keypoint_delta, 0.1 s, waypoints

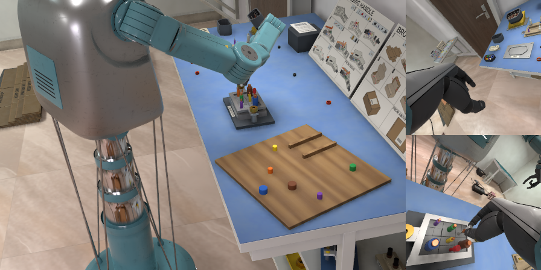R 64 843 1698, 0 100 0, -94 0 34, 0, tips 15 35 125, 16 57 126, 7 44 67. L -399 702 2139, 0 100 0, -36 0 -93, 26, tips 15 -18 124, 15 -75 125, 7 -43 74. Base. Camera 949, -4 52 85, 100 8 0

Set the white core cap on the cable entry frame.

R500499498501500501501500502t500507498i501492498 L500500500
